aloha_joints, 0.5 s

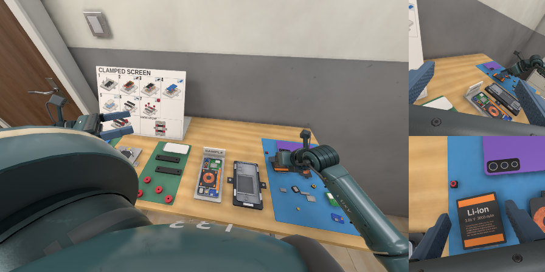R joints 45 16 -52 87 -148 69 20, 576 -20 37, 51 30 -81, 51 -86 0, 74. L joints -39 20 73 125 126 -73 131, 258 431 250, 87 -49 -7, -48 -86 17, 110. Torso joints 432. Base. Camera 98 46 513, 61 40 -68, 55 -84 0
[-0.680, 0.354, 1.282, 2.176, 2.200, -1.268, 2.294, 1.00, 0.779, 0.282, -0.915, 1.517, -2.579, 1.210, 0.352, 0.67, 0.432, 0.000, 0.000, 0.000]

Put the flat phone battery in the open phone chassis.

[-0.680, 0.354, 1.282, 2.176, 2.200, -1.268, 2.294, 1.00, 0.763, 0.282, -0.922, 1.497, -2.589, 1.176, 0.347, 0.61, 0.433, 0.000, 0.000, 0.000]
